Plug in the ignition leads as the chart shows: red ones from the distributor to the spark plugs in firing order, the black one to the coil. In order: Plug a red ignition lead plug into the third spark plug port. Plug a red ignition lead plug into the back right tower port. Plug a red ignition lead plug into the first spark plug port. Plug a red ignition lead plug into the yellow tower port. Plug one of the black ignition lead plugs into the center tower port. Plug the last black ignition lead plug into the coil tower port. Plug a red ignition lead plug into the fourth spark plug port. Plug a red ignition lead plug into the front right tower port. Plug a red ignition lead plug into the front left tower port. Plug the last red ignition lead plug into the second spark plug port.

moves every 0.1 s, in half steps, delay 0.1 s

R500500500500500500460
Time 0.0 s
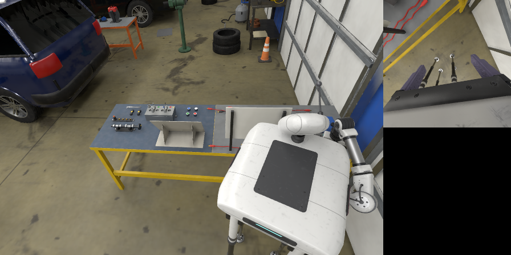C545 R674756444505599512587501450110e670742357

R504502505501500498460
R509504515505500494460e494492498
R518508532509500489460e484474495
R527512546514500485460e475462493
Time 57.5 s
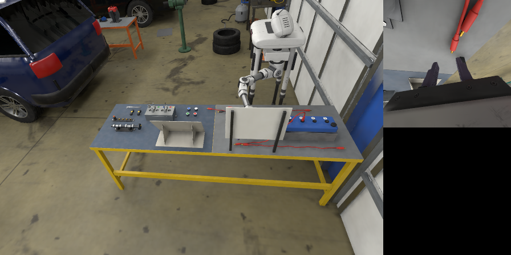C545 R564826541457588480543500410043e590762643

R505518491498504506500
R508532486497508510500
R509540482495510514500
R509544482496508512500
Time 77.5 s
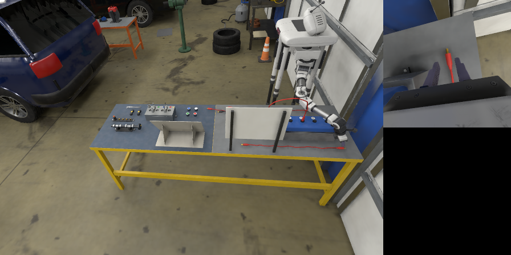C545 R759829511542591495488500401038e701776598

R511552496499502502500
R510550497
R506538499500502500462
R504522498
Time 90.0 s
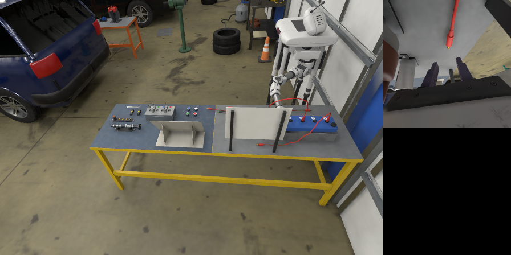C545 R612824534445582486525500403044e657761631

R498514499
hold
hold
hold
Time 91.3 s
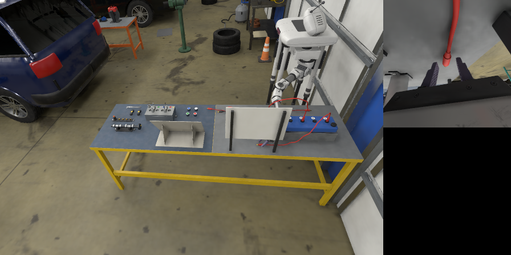C545 R612840530445582486525500403044e662770624

hold
R500502500
R500500500500500500460
R500500500500500500460
R500500500500500500460
hold
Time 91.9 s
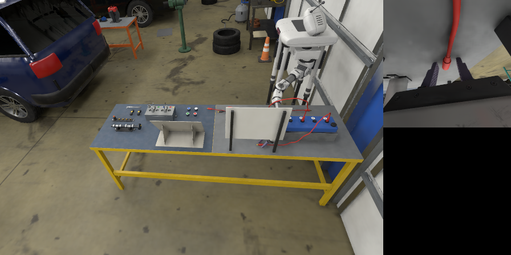C545 R612841529445582485525500403044e662771624

hold
R500500500500500500468
hold
hold
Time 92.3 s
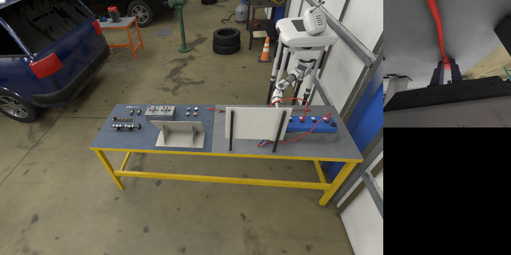C545 R612840529445582485525500403017e662771624

hold
hold
hold
hold
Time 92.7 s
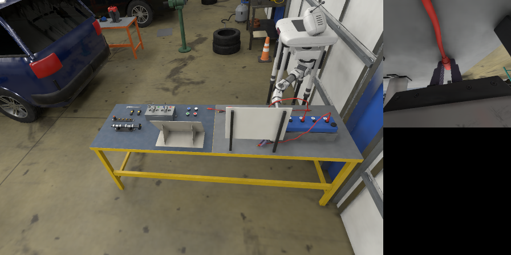C545 R612840529445582485525500403017e662771624

hold
hold
R500492503
R499480504
R499460507
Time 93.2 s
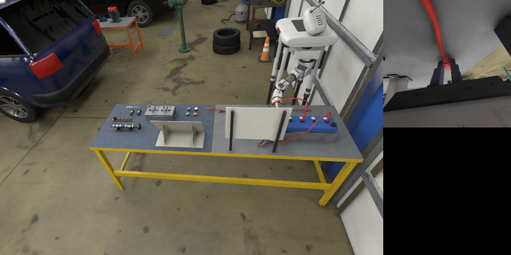C545 R612839530445582486525500403017e661769625

R501446508498502499500
R508442509495506496500e484472521
R516442505489510494500e482476524
R524444501483516489500
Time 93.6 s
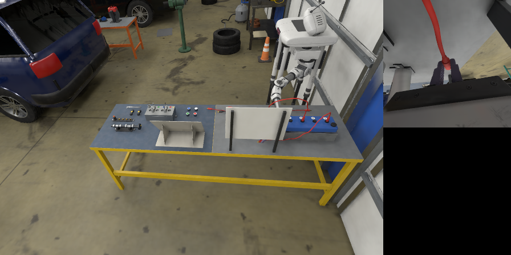C545 R614828531446583485523497403017e658763630

R534448499478520486500
R538450497474522485500
R539452495474522485500
R539452495475522483500
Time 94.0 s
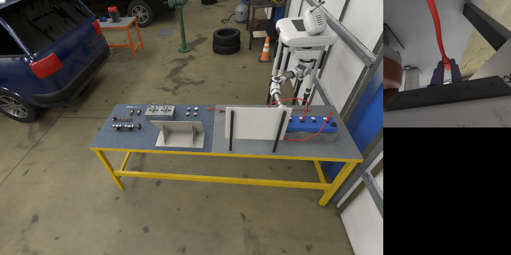C545 R621816531452585478506478403017e654758635

R538454497473522482500
R538454497473522482500
R537456498473522482500
R536458500473522482500
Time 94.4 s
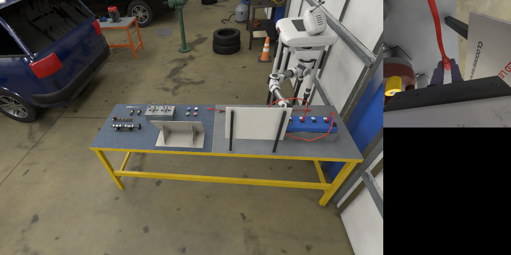C545 R630806530459586469486460409017e651756641

R534460501473520482500
R535464504475520480500
R536468505476520479500
R534472509476520479500
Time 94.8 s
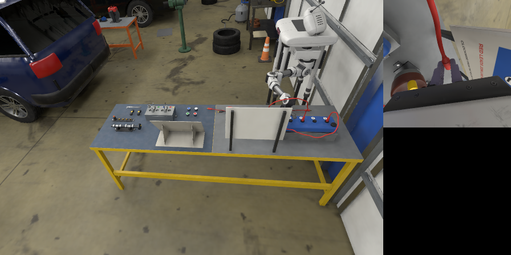C545 R637797531466584458465447422017e648756647

R531476512477520477500
R528484519478520476500
R526490522478522476500
R522496524480522474500
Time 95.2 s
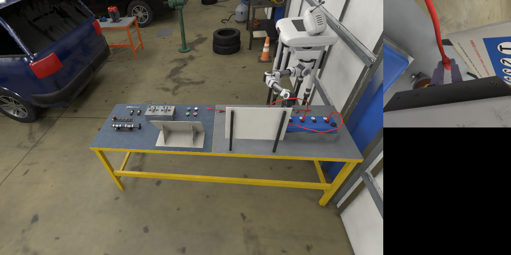C545 R644793535473582449445443439017e645759655

R519502528482520474500
R513506533482520474500e490542543
R507508533484520472500e492548547
R500506533484520472500
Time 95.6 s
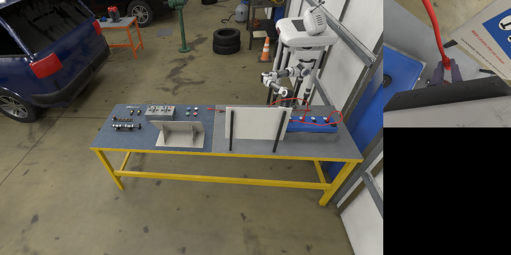C545 R648793542481579442425450457017e643768665

R494504534482522474500
R490504533482522474500
R487498530482522474500
R481494528481520475500
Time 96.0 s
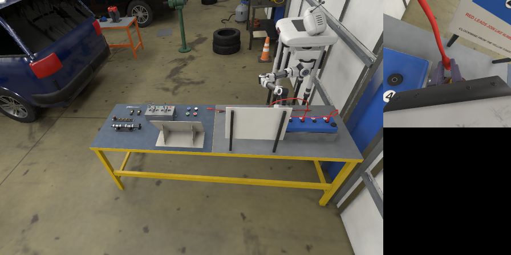C545 R646794549487574434410463476017e643777675

R478488526481520475500
R473486525480520474500
R472484524478520476500
R470484522480520477500
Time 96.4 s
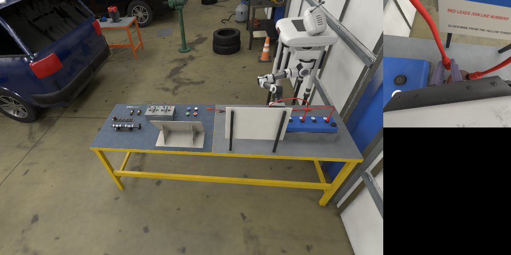C545 R640791555490566426402479495016e644786684

R470482520480520477500
R474488518485518481500
R480496512488512486500
R489504507493506492500
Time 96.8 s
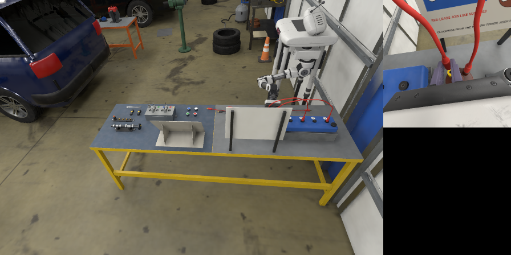C545 R635788559489558419401495510016e646792689

R495510504497504498500
R500510500498502499500
R500506500
R500502500
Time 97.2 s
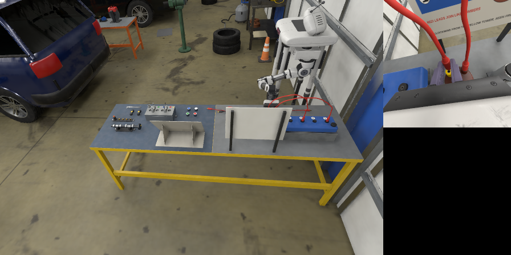C545 R634790559489556418401499513016e647794690

hold
hold
hold
R500500500
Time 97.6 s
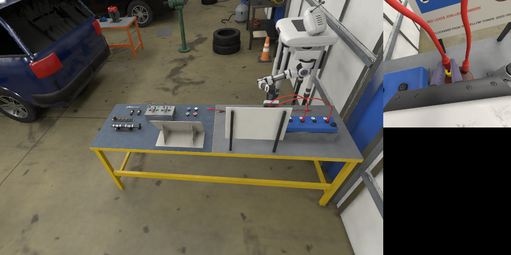C545 R634790559489556418401499513016e647794690

R501502498
R505504496
R506510495500500497500
R505518496
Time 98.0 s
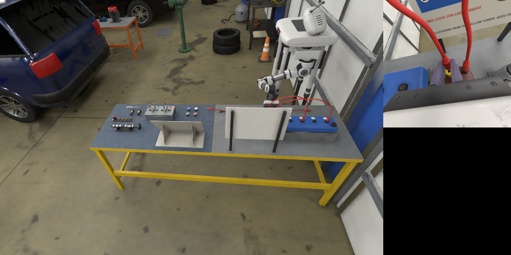C545 R634790559489556418401499513016e648795690

R501524498
R500526500
R500524500
R500520500
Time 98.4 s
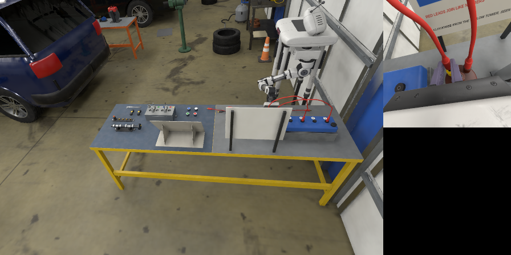C545 R635796558489556418401500513016e649798690

R500514500
hold
hold
R500518500
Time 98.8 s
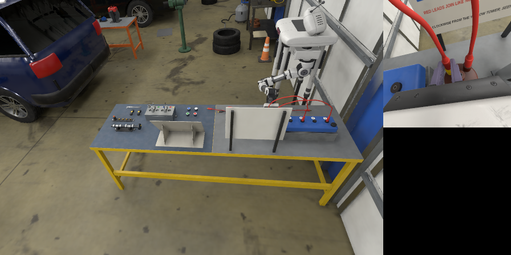C545 R634797559489556418401499513016e649799691

R500530500503500500500
R501530498506500499500
R500530497511500499500
R500524497515498497500
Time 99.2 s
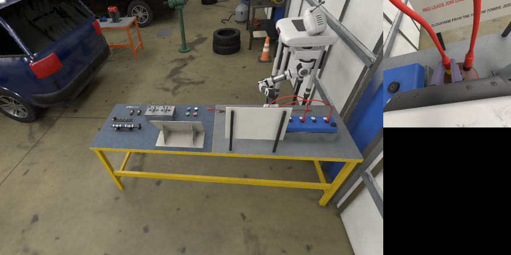C545 R634800559489556418401499513016e650800691

R500524497515500497500
R500522497512500497500
hold
hold
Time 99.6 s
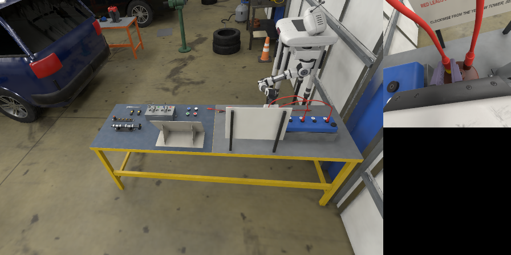C545 R634800559490559420401499512017e649798690

R500510497506500499500
R500498500502500501500
R500496500500500500500
hold
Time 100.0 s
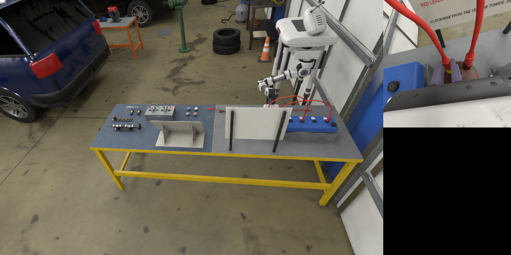C545 R634800559490560420401499512017e649798690

hold
R500496500500500500513
hold
hold
R500496500499500502500
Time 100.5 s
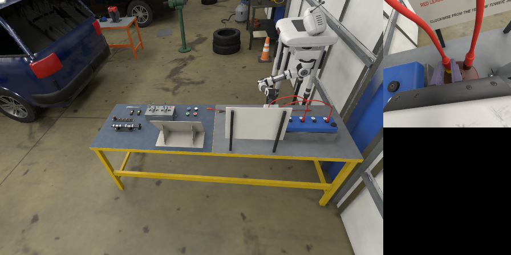C545 R634800559490560421401500512017e649798689

hold
hold
R501498506
R502492514
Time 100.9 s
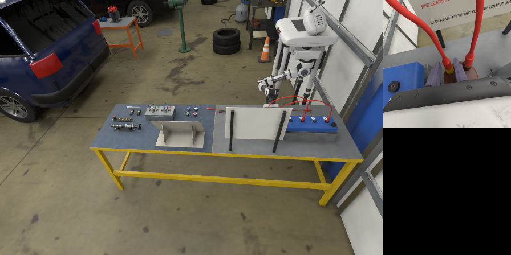C545 R634799559490560420401499512030e649798690

R504482528500498500508
R505476542500492500500
R511478551502484501500
R513486555506478502500
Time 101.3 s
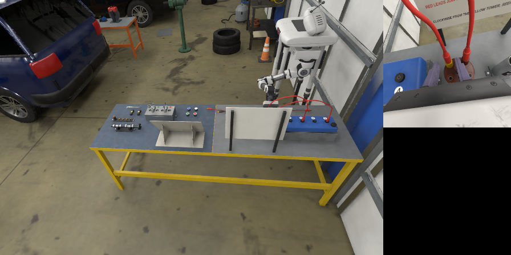C545 R636795567494560420400498506038e649797697

R514494557508470503500
R513500555508466503500
R513502555508464503500
R514502557508462503500
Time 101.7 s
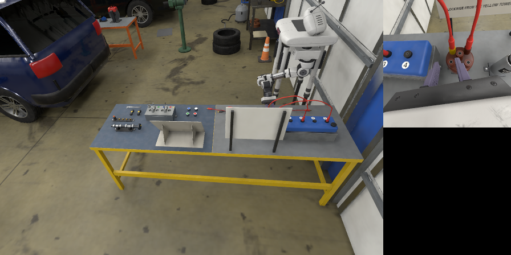C545 R639794580510564424402495482038e650795705

R518506555505462504500
R522512550505464504500
R526520548508464503500
R529526545508464503500
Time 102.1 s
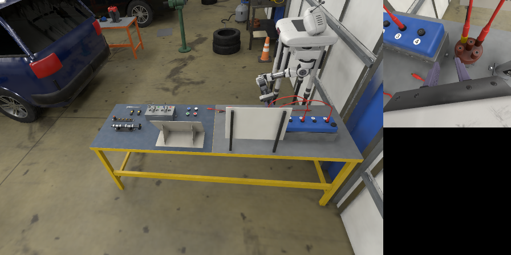C545 R643797591528568433410493456038e652796709

R531530544508464503500
R533532543508464503500
R531532542509464505500
R530530543509464505500
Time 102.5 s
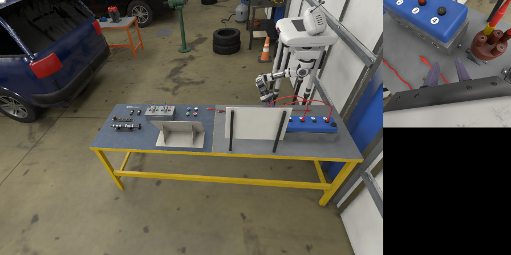C545 R650804601542573446426493433038e653797711

R531530544508464503500
R530532543506464505500
R527532544506464505500
R527534544508464503500
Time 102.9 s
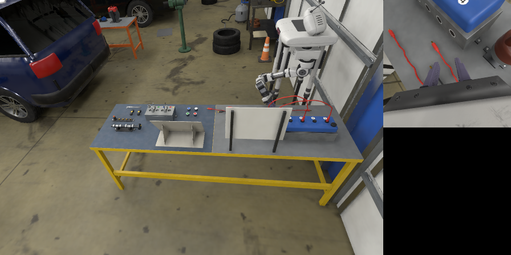C545 R656811611551577463447495416038e654798712

R524534544508464503500
R520536543509464505500e494478511
R515538539506466505500e491460515
R512538537506470505500e491460515
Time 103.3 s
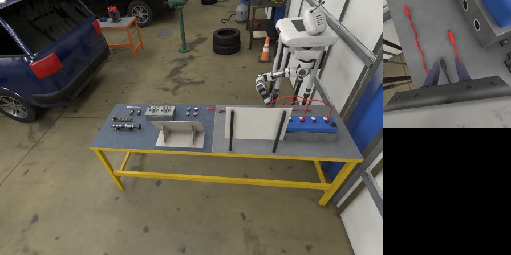C545 R660819620556581481471498404038e654794715

R509534527506478502500e493468512
R505528516504486501500e495478506
R503522510502492501500e496482505
R502514504e496484505
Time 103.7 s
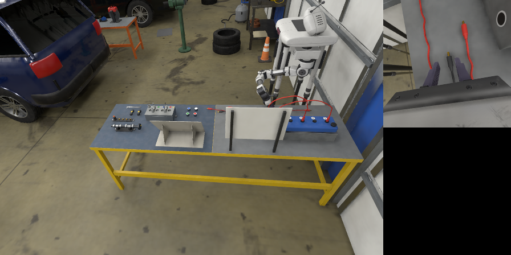C545 R662825624557582491483500401038e653789717

R500506500e498488503
R498502499e499494502
hold
hold
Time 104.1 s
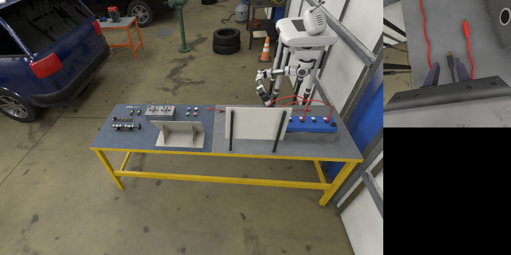C545 R662826624557582491483500401038e652787717

hold
R502512497
R505528494
R509544492500502500500
R512552491
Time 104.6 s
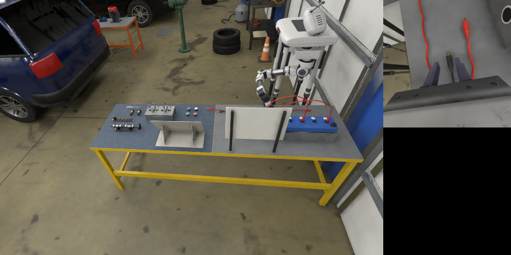C545 R663830623557582491483500401038e653790716

R509550495
R508538496499500502462
R506524499
R503512500
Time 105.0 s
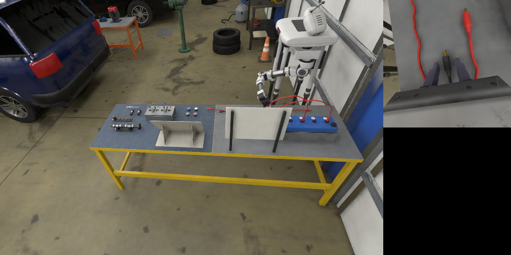C545 R665840622556582490482500402038e654794716

R501506498
hold
hold
hold
hold
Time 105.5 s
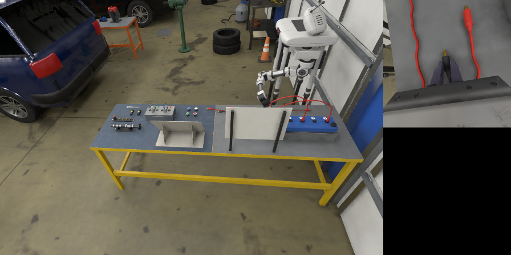C545 R665841622556582490482500402016e654794716

R497490500
R494478501499500502500
R488462496497496508500
R483450492495492516500
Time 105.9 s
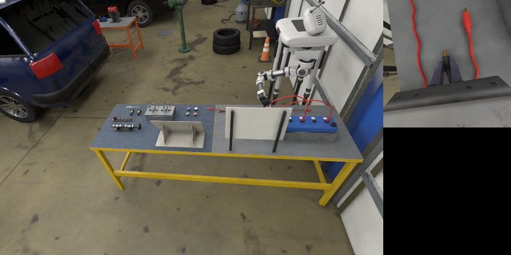C545 R663836622554583489484498401016e653792716

R479446488493488522500
R477446484491486528500
R476446479490484533500
R476448479490484533500
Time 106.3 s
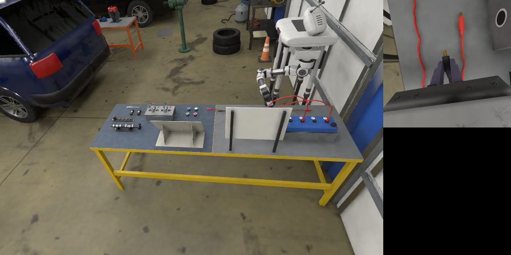C545 R659824618537592488495489401016e650782714

R475450473488484531500
R475452468488482531500
R474456462490482533500
R472460458490484533500
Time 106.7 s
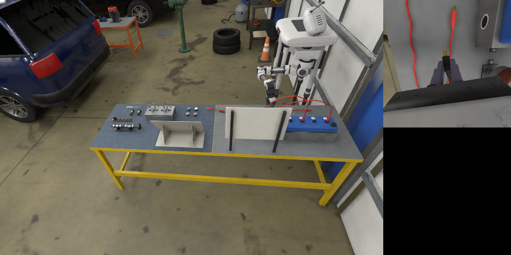C545 R653814612516597484512482402016e647773710

R470460457490484533500
R473460456488484531500
R473458456487484533500
R473458456489484534500
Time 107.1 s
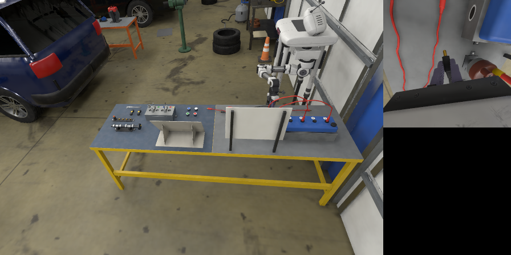C545 R647805602495597476528478407016e644766705

R471458455490484533500
R471458455488484531500
R471456455488484531500e496482479
R474456455490482533500
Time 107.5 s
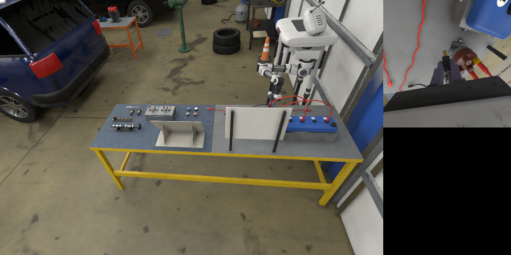C545 R642795592475591466545480413016e643760700

R476460453489482534500
R475462450489484534500
R478470447490484533500
R477480444490484533500
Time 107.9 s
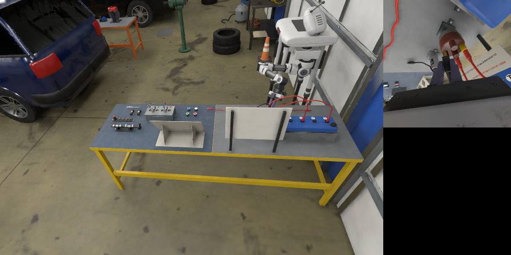C545 R636787581459580455560486421016e643756695

R476490443487484533500
R472496445488484531500
R473504454491484528500
R474510465492488524500e498522493
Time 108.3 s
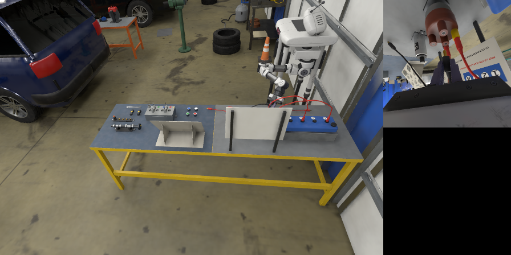C545 R631786569449565444571496430016e642756691

R480512480493492515500e498526499
R490512490497496508500
R497510498
R500508500
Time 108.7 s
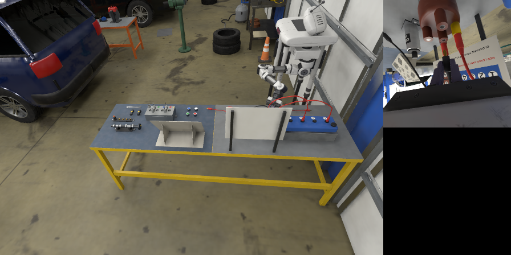C545 R628789566446559440574499433016e642760690

hold
hold
hold
hold
